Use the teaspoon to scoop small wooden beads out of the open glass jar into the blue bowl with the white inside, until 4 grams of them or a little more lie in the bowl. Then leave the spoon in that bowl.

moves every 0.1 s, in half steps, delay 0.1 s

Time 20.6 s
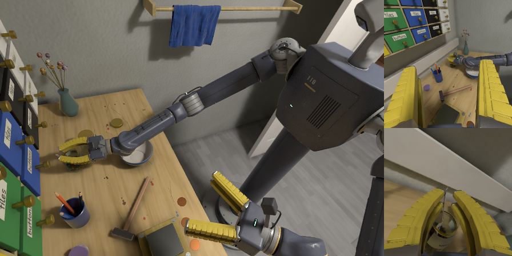C547 R398674358405505470470460587016e519653429 L519613298412507547547504588110e643655257

R500500502498502489500
R496498501493502482500
R494496499490504478500
R492498501488504474500
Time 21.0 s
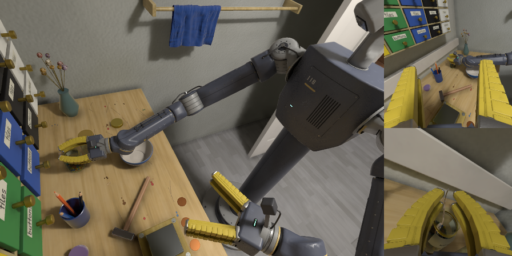C547 R398674358405510470468464588017e519652431 L519613298412507547547504588110e643655257

R494500499492504478500
R496498499495502485500
hold
R498500500
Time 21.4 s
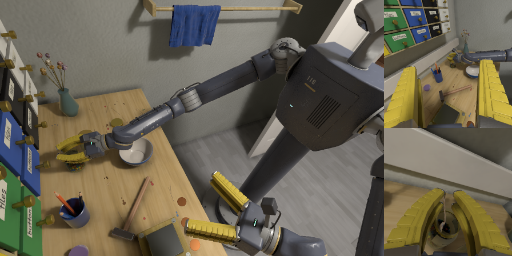C547 R397674358407522472466474590017e516648432 L519613298412507547547504588110e643655257

hold
hold
hold
hold
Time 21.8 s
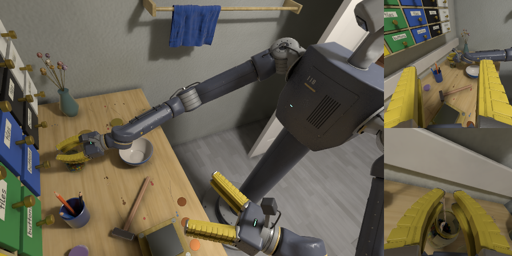C547 R396674358407523472466474590017e515648432 L519613298412507547547504588110e643655257

hold
hold
hold
hold
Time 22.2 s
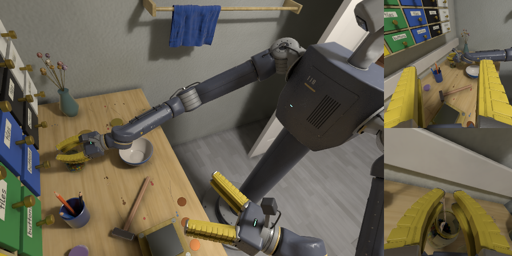C547 R396674358407523471466474590017e515648432 L519613298412507547547504588110e643655257

hold
hold
hold
hold
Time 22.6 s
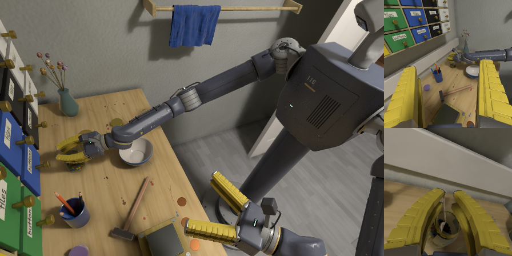C547 R396674358407523471466474590017e515648432 L519613298412507547547504588110e643655257

hold
hold
hold
hold
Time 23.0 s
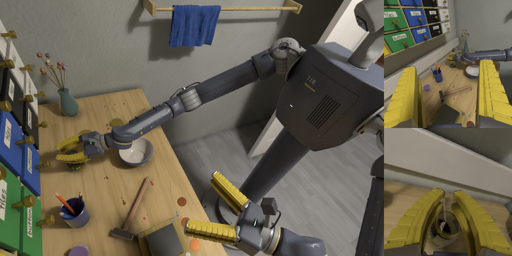C547 R396674358407523471466474590017e515648432 L519613298412507547547504588110e643655257

hold
hold
hold
hold
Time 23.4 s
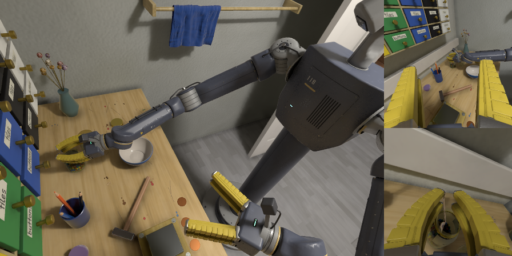C547 R396674358407523471466474590017e515648432 L519613298412507547547504588110e643655257

hold
hold
hold
hold
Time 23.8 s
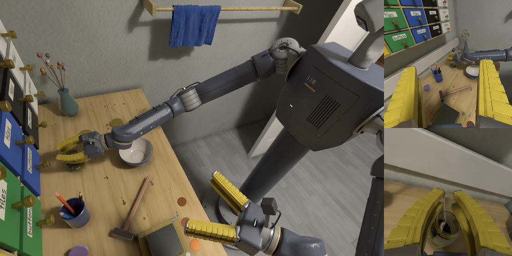C547 R396674358407523471466474590017e515648432 L519613298412507547547504588110e643655257

hold
hold
hold
hold
